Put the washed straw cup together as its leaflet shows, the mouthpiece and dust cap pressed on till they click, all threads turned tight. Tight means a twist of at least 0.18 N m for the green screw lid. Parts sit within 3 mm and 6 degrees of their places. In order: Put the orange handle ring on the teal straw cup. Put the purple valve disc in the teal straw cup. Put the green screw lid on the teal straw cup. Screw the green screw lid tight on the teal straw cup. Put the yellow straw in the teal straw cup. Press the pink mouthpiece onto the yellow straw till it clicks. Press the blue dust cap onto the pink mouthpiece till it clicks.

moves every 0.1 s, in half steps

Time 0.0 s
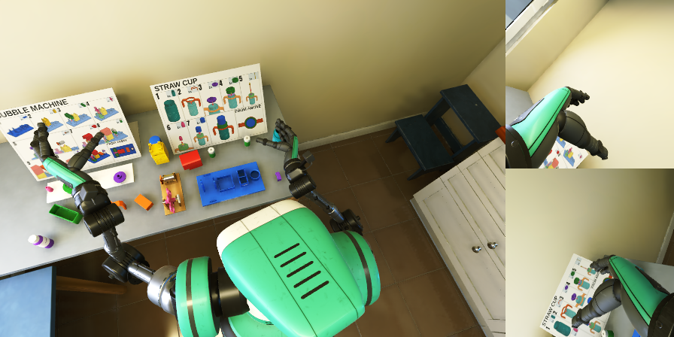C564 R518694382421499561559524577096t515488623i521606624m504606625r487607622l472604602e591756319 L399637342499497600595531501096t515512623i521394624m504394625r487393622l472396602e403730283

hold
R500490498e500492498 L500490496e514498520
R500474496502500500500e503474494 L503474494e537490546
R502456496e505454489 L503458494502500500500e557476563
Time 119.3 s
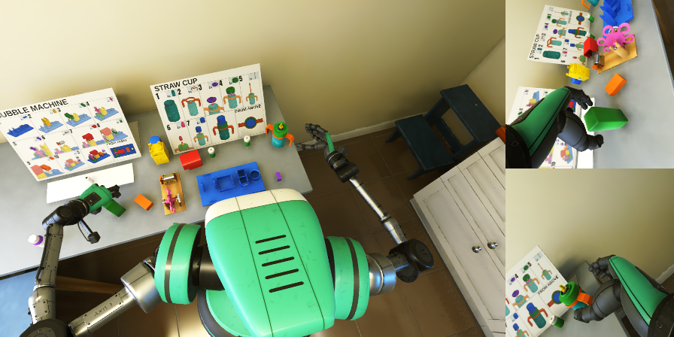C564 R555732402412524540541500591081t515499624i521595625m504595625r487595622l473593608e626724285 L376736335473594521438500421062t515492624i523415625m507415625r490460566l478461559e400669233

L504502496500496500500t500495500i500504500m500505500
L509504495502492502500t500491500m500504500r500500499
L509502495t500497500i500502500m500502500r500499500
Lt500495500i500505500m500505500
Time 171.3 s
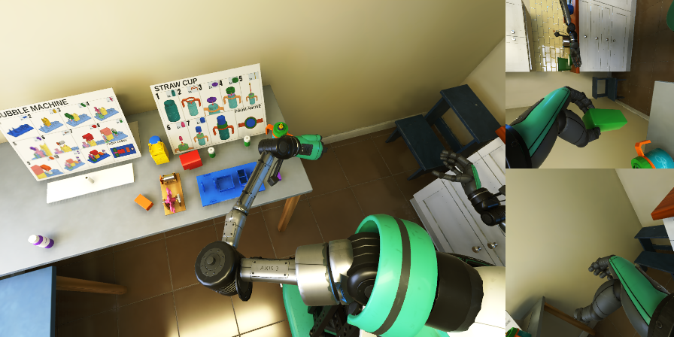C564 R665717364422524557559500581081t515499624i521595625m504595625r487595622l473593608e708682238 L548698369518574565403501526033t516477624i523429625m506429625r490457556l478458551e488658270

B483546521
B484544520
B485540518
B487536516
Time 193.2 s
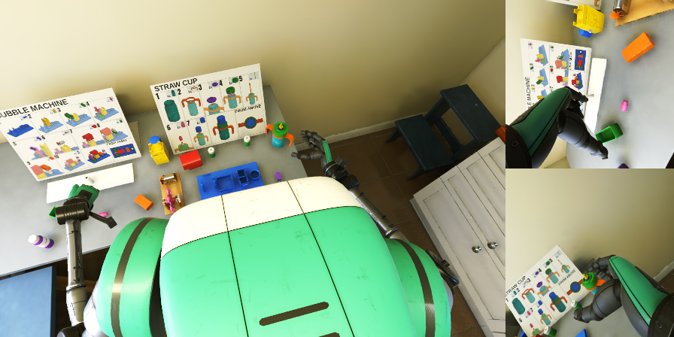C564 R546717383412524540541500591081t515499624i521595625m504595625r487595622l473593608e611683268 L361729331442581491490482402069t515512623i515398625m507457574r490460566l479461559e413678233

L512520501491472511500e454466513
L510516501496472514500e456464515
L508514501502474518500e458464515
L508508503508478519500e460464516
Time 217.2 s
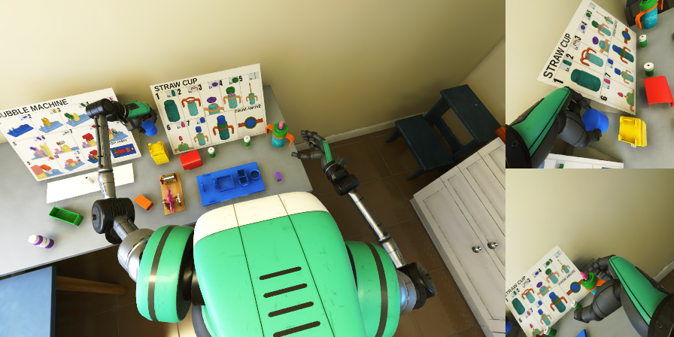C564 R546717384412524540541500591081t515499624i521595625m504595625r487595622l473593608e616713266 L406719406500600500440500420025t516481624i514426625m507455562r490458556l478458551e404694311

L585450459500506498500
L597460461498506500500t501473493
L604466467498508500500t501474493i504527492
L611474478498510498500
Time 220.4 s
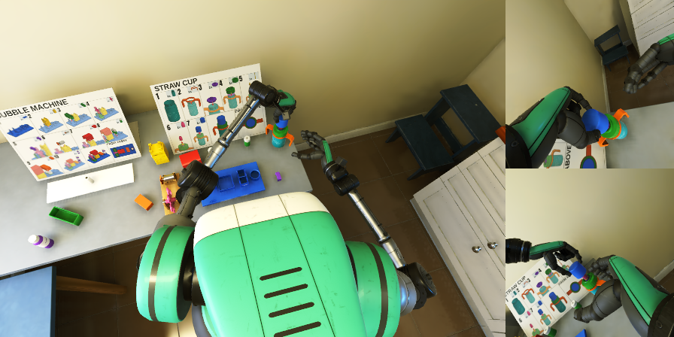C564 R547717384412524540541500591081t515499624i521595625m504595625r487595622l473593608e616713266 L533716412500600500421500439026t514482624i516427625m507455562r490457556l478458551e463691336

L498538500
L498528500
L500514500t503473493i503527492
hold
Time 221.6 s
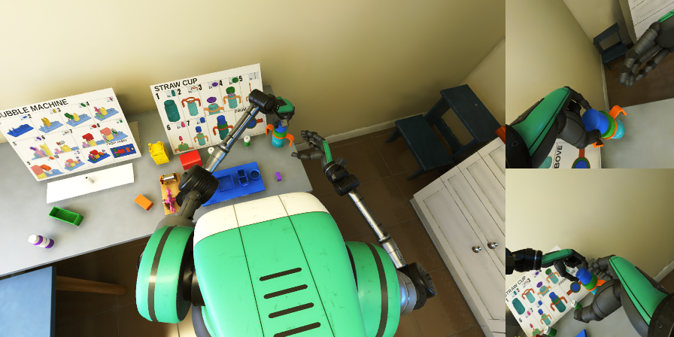C564 R546717383412524540541500591081t515499624i521595625m504595625r487595622l473593608e616713266 L533724412500600500421500439026t514482624i515427625m507455562r490457556l478458551e463694335

Lt503472493
Lt504471492i504528491
L500508500i504529491
L498502500t504470492
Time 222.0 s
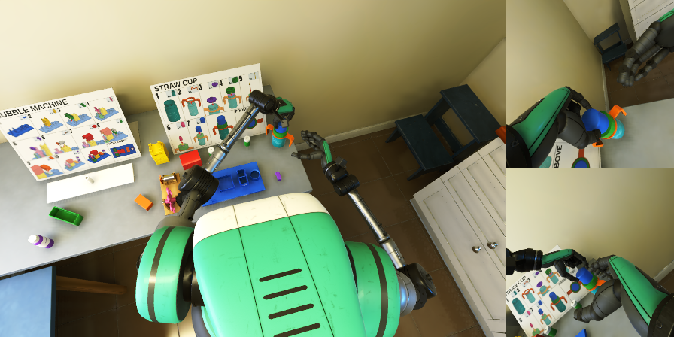C564 R546717383412524540541500591081t515499624i521595625m504595625r487595622l473593608e616713266 L533724412500600500421500438025t515482624i516427625m507455562r490457556l478458551e463694335

L498494500t504467491i503532489
L500490500t504466490i503533488
L500490500
Lt503468491i506530490
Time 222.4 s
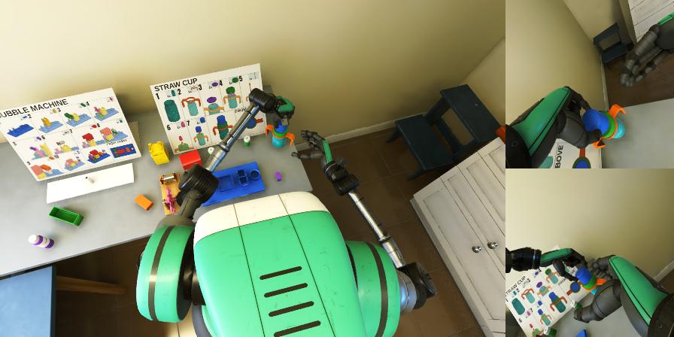C564 R546717384412524540541500591081t515499624i521595625m504595625r487595622l473593608e616714266 L533723413500600500421500439025t516482624i514427625m507455562r490457556l478458551e463694335

Lt502471492i505528491
Lt501472493i504526492
Li502527491
Lt502470492i504528491
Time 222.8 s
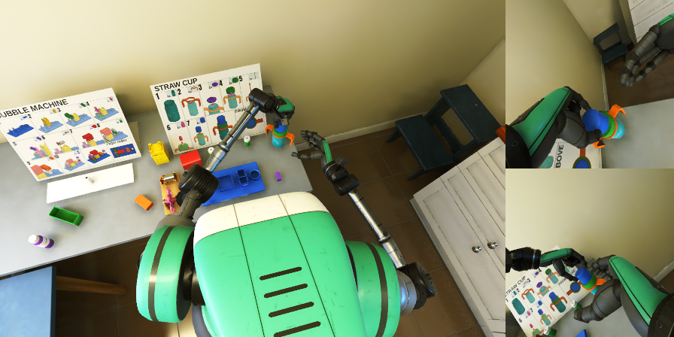C564 R546717384412524540541500591081t515499624i521595625m504595625r487595622l473593608e616713266 L533723413500600500421500439026t516482624i515427625m507455562r490457556l478458551e463694335

Lt502472493
Lt501472493i503527492
Lt501471492i502528491
hold
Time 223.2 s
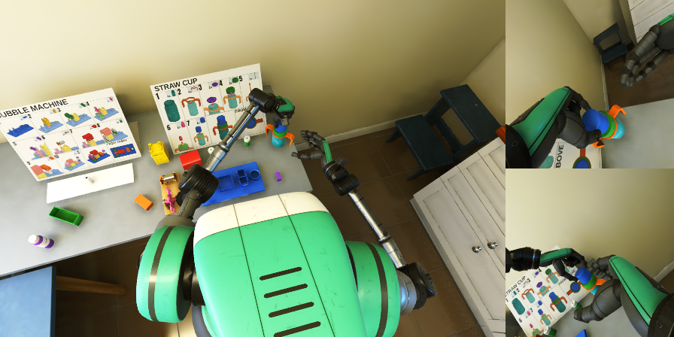C564 R546717384412524540541500591081t515499624i521595625m504595625r487595622l473593608e616713266 L533723413500600500421500439026t515482624i514427625m507455562r490457556l478458551e463694335

hold
Lt502472493i505527492
hold
Lt501474494i504525493
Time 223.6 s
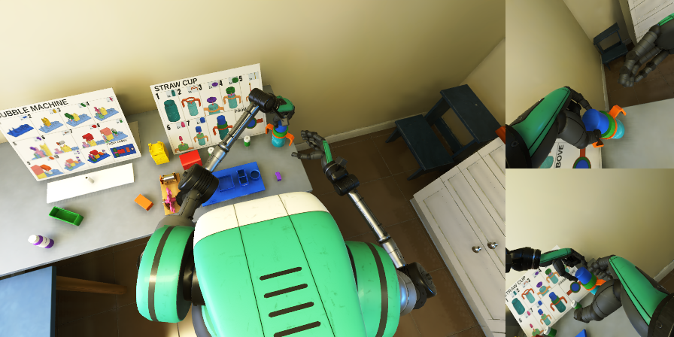C564 R546717384412524540541500591081t515499624i521595625m504595625r487595622l473593608e616713266 L533723413500600500421500439026t515482624i516427625m507455562r490457556l478458551e463694335

Lt502473493i503526492
Lt502472492i503527491
hold
Lt502470492i503529491
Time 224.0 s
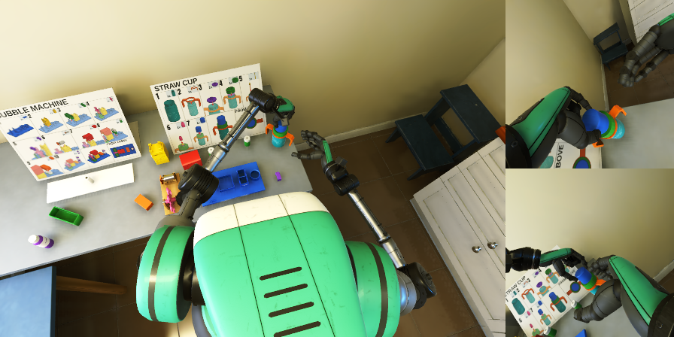C564 R546717384412524540541500591081t515499624i521595625m504595625r487595622l473593608e616713266 L533723413500600500421500439026t515482624i516427625m507455562r490457556l478458551e463694335

Lt502475494i502525493
L500502498t501490498i501510498
L500504498502500500500t500499500i502500500
L500504500t500501500i502499500
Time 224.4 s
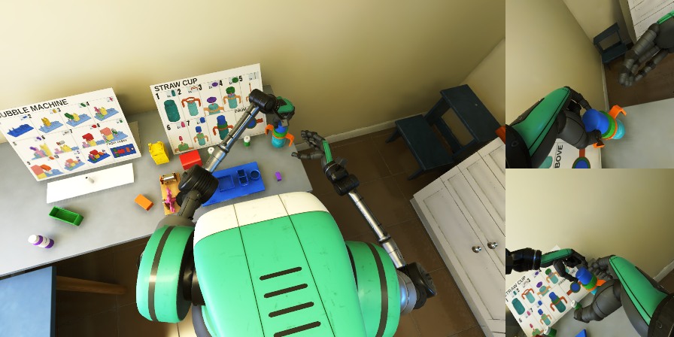C564 R546717384412524540541500591081t515499624i521595625m504595625r487595622l473593608e616713266 L533724412500600500421500439028t515483624i515426625m507455562r490457556l478458551e463694335

L500500500t500501500i501499500
Lt500501500i500499500
Lt500504500i500496500m500500501
Lt500510500i500489500m500501505r500501502l500500503
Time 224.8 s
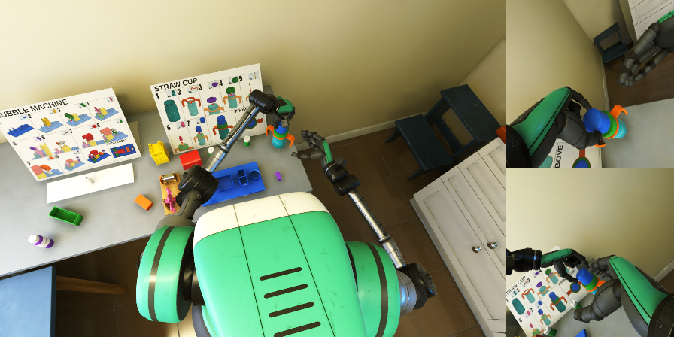C564 R546717384412524540541500591081t515499624i521595625m504595625r487595622l473593608e616713266 L533724412500600500421500439032t515486624i516423625m507455563r490457556l478458551e463695335

Lt500507500i499491500m500502507r500502506l501502505
Lt500504500m500502508r500502504l501503506
Lm500500506r500502506l500501503
L500490500t500499500m500499505r500501505l500500502
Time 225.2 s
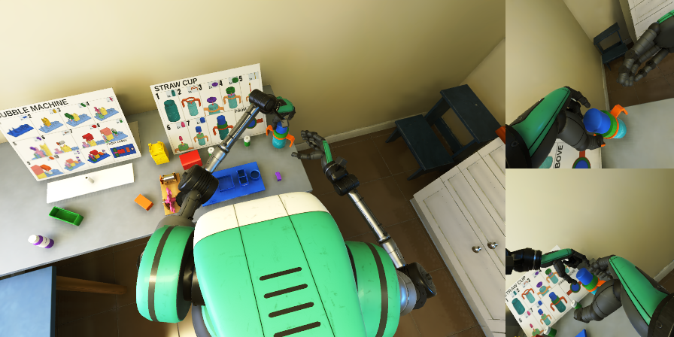C564 R546717384412524540541500591081t515499624i521595625m504595625r487595622l473593608e616713266 L533724412500600500421500439041t515492624i515415625m507457572r490460562l478460557e463695335

L500478500l500500502
L500462498
L498450496r500500501
L488442479r500500501l500500501
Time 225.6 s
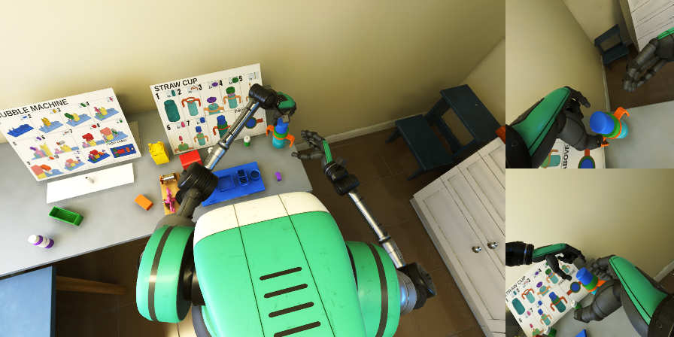C564 R546717384412524540541500591081t515499624i521595625m504595625r487595622l473593608e616713266 L533717412500600500421500439040t515491624i515415625m507456574r490460565l478460558e463692336

L476440459e462504502
L468444446e441504502
L466446442l501501501e439498503
L472456449
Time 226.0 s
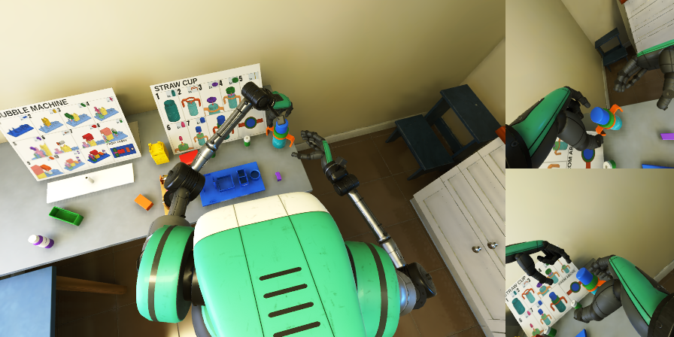C564 R546717383412524540541500591081t515499624i521595625m504595625r487595622l473593608e616714266 L526705401500600501421501439041t515491624i515415625m507456574r490460566l479461560e453693336

L478468461
L488482479
hold
hold
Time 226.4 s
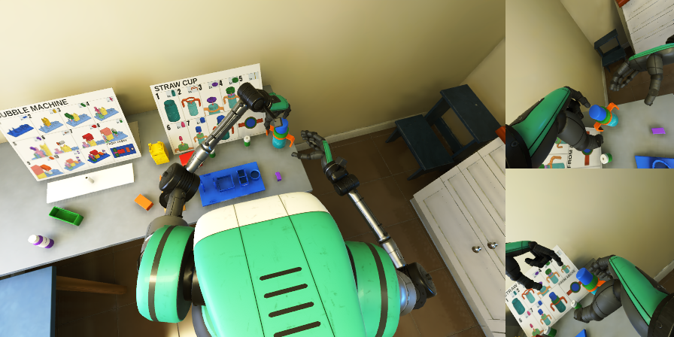C564 R546717384412524540541500591081t515499624i521595625m504595625r487595622l473593608e616714266 L524702397500600501421500439041t515491624i515415625m507456574r490460566l479461560e449693336

hold
hold
hold
hold
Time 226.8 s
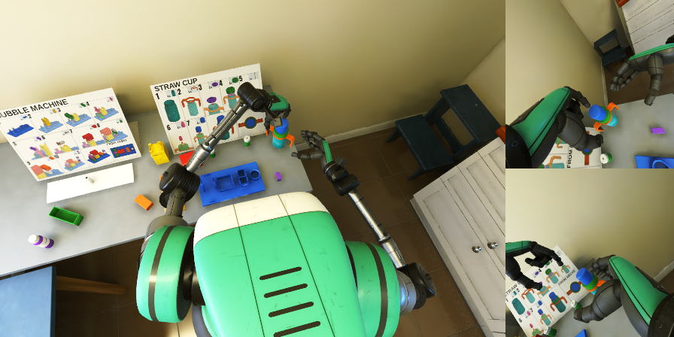C564 R546717384412524540541500591081t515499624i521595625m504595625r487595622l473593608e616714266 L524702397499600501421500439041t515491624i515415625m507456574r490460566l479461560e449693336

hold
hold
hold
hold
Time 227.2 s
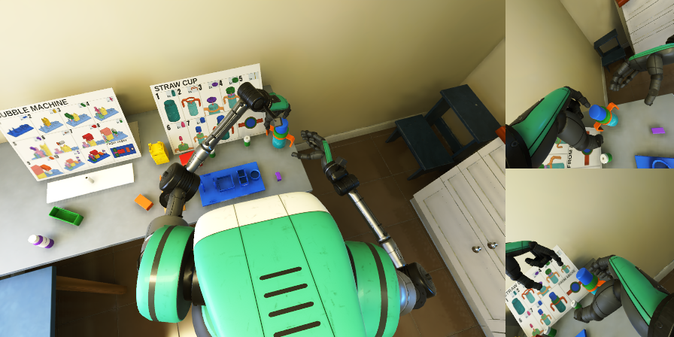C564 R546717384412524540541500591081t515499624i521595625m504595625r487595622l473593608e616714266 L524702397499600501421500439041t515491624i515415625m507456574r490460566l479461560e449693336

done
